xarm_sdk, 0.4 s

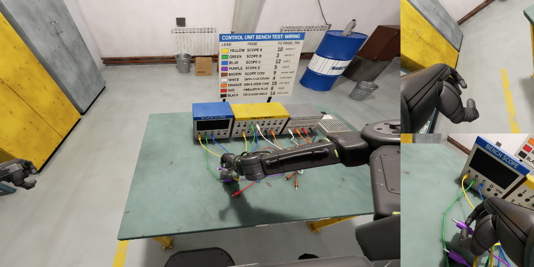R 435 -131 58, -1 23 -97, 100 4 0, 2, tips 15 28 91, 15 47 93, 5 38 53, -9 36 47, -18 35 43. L 380 489 187, 3 -4 -100, -87 -50 0, 14, tips 14 -21 91, 14 -58 91, 5 -36 62, -9 -34 56, -18 -33 50. Base. Head -5 46. Camera 133 -6 603, 69 -6 -72, -9 -100 0
right.set_servo_cartesian([435.0, -130.6, 57.6, -179.7, -13.3, 92.4])
right.set_gripper_position(17)
right.move_thumb(15.4, 28.3, 90.7)
right.move_index(15.3, 47.5, 92.7)
right.move_middle(5.4, 37.7, 52.9)
right.move_ring(-8.5, 36.0, 47.2)
right.move_little(-18.4, 35.4, 42.9)
left.set_servo_cartesian([379.6, 489.5, 187.4, -179.8, -2.9, -60.1])
left.set_gripper_position(143)
left.move_thumb(14.2, -21.2, 90.5)
left.move_index(14.1, -58.2, 91.1)
left.move_middle(5.1, -36.5, 62.1)
left.move_ring(-8.6, -33.5, 55.7)
left.move_little(-18.1, -33.0, 50.1)
base.move(0.0, 0.0, 0.0)
head.move(-5.0, 46.1)

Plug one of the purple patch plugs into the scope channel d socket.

right.set_servo_cartesian([450.2, -134.5, 78.2, -173.1, -12.9, 73.8])
right.set_gripper_position(3)
right.move_thumb(17.0, 40.4, 84.4)
right.move_index(17.9, 36.5, 86.4)
right.move_middle(5.5, 37.7, 52.8)
right.move_ring(-8.9, 35.5, 46.8)
right.move_little(-18.1, 35.5, 43.0)
left.set_servo_cartesian([379.5, 489.3, 187.5, -179.8, -2.9, -60.1])
left.move_thumb(14.3, -21.3, 90.5)
left.move_middle(5.2, -36.5, 62.2)
left.move_ring(-8.7, -33.4, 55.6)
left.move_little(-17.7, -33.1, 49.9)
base.move(0.0, 0.1, 0.0)
head.move(-4.9, 46.1)
